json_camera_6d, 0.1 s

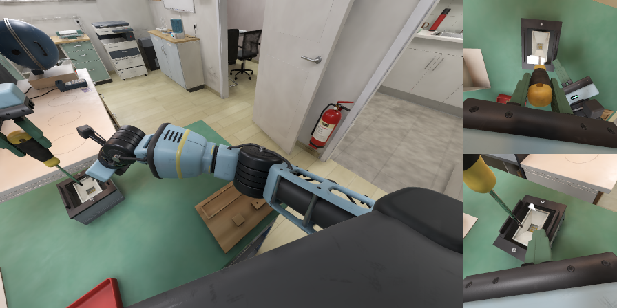R -406 55 470, -77 37 51, 11 -72 68, 0. L -447 -17 346, 0 69 72, 77 -46 44, 33. Base. Head -18 47. Camera 499, 0 -69 -73
{"right": {"position": [-0.406, 0.055, 0.470], "rotation": [-0.623, -0.587, -0.516, 0.112, -0.720, 0.685], "gripper": 0.000}, "left": {"position": [-0.447, -0.017, 0.346], "rotation": [-0.639, -0.558, 0.530, 0.770, -0.461, 0.442], "gripper": 0.033}, "base": [0.000, 0.000, 0.000], "head": [-0.312, 0.816]}

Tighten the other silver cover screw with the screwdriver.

{"right": {"position": [-0.405, 0.056, 0.470], "rotation": [-0.624, -0.588, -0.516, 0.112, -0.720, 0.685], "gripper": 0.000}, "left": {"position": [-0.436, -0.011, 0.339], "rotation": [-0.915, -0.291, 0.280, 0.404, -0.662, 0.632], "gripper": 0.000}, "base": [0.000, 0.000, 0.000], "head": [-0.309, 0.817]}
